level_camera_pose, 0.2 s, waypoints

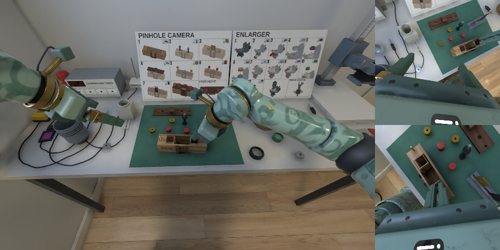R 27 396 297, -41 89 20, 41 -1 91, 7. L -226 280 288, 32 83 45, 81 1 -59, 110. Base. Head 2 49. Camera 473, 0 76 66, 100 0 0
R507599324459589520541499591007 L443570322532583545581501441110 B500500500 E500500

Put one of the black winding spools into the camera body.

R507600324459589520541499591000
